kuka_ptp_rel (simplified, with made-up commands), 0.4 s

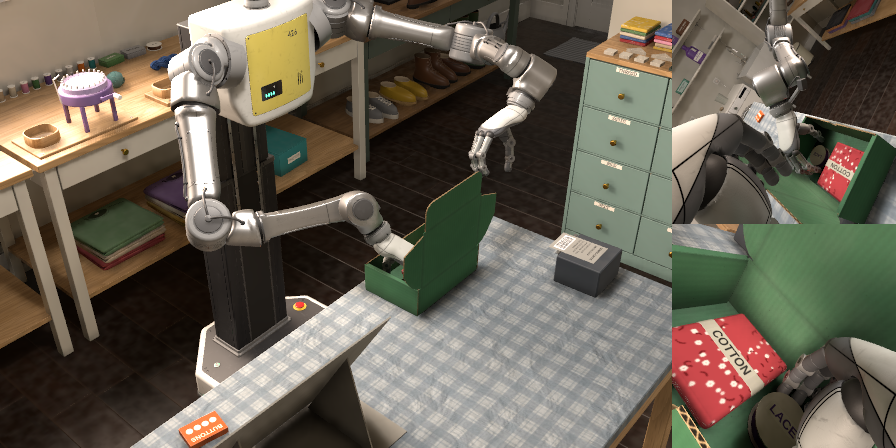R joints 33 37 -54 104 22 -64 46, 641 -130 898, 2 0 -100, 94 34 2, 70, tips 11 6 133, 25 93 135, 6 91 135, -12 91 131. L joints 65 46 -46 84 111 -75 -75, 698 122 1126, 22 -22 -95, 41 91 -11, 60, tips 12 -13 134, 25 -89 136, 6 -89 136, -11 -89 131. Torso joints 846. Base. Camera 1544 -1327 2059, -57 61 -55, 74 67 -4

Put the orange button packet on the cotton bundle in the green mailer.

R: PTP_REL {A1 3.10, A2 3.57, A3 2.16, A4 9.28, A5 4.54, A6 -8.16, A7 1.95}
R: GRIP(66.5)
R: SET_thumb({thumb_x 0.4, thumb_y 4.2, thumb_z 0.6})
R: SET_index({index_x 0.0, index_y 1.1, index_z -0.1})
R: SET_middle({middle_x 0.0, middle_y 1.5, middle_z 0.5})
R: SET_ring({ring_x 0.0, ring_y 1.4, ring_z 0.0})
L: PTP_REL {A1 -0.08, A2 0.00, A3 -0.02, A4 0.05, A5 -0.04, A6 0.07, A7 -0.03}
L: GRIP(60.2)
SET_torso({t1 1.0})
